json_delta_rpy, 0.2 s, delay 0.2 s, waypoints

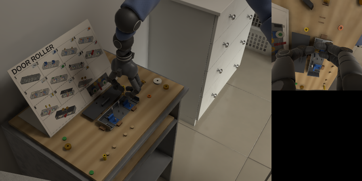R 384 -752 66, 0 0 -100, -45 90 1, 6, tips 0 -17 159, 15 5 159, -15 17 161. Base. Camera 956 56 1023, -44 -57 -69, -79 61 0

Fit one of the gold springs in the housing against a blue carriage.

{"arm": {"position": {"x": 14.1, "y": 4.1, "z": -6.2}, "rotation": {"roll": -0.1, "pitch": -0.2, "yaw": -0.3}, "grip": 0.00, "thumb": {"thumb_x": 0.0, "thumb_y": 2.8, "thumb_z": -1.9}, "index": {"index_x": 0.0, "index_y": -0.1, "index_z": 0.1}, "middle": {"middle_x": 0.0, "middle_y": -4.1, "middle_z": -1.9}}}
